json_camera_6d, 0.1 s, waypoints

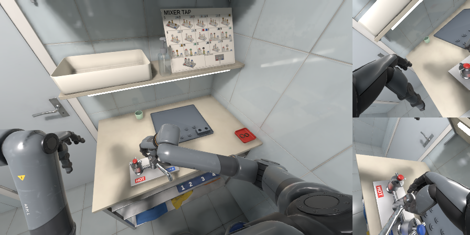R -122 180 608, 0 74 67, -86 -35 38, 27, tips 17 24 123, 25 66 125, 6 69 124, -13 40 60. L -368 131 461, 0 73 68, 26 65 -71, 96, tips 17 13 122, 29 -106 123, 6 -107 125, -18 -107 121. Base. Camera 681, 0 -73 -68
{"right": {"position": [-0.122, 0.180, 0.608], "rotation": [-0.513, 0.579, -0.634, -0.859, -0.346, 0.378], "gripper": 0.027, "thumb": [0.017, 0.024, 0.123], "index": [0.025, 0.066, 0.125], "middle": [0.006, 0.069, 0.124], "ring": [-0.013, 0.040, 0.060]}, "left": {"position": [-0.368, 0.131, 0.461], "rotation": [0.964, -0.182, 0.192, 0.264, 0.654, -0.709], "gripper": 0.096, "thumb": [0.017, 0.013, 0.122], "index": [0.029, -0.106, 0.123], "middle": [0.006, -0.107, 0.125], "ring": [-0.018, -0.107, 0.121]}, "base": [0.000, 0.000, 0.000]}

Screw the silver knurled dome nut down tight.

{"right": {"position": [-0.122, 0.179, 0.610], "rotation": [-0.851, 0.352, -0.389, -0.525, -0.576, 0.627], "gripper": 0.013, "thumb": [0.019, 0.046, 0.117], "index": [0.024, 0.053, 0.120], "middle": [0.006, 0.055, 0.119], "ring": [-0.013, 0.041, 0.057]}, "left": {"position": [-0.367, 0.130, 0.461], "rotation": [0.964, -0.180, 0.195, 0.265, 0.655, -0.707], "gripper": 0.096, "thumb": [0.017, 0.013, 0.122], "index": [0.029, -0.106, 0.123], "middle": [0.006, -0.107, 0.125], "ring": [-0.018, -0.107, 0.121]}, "base": [0.000, 0.000, -0.001]}
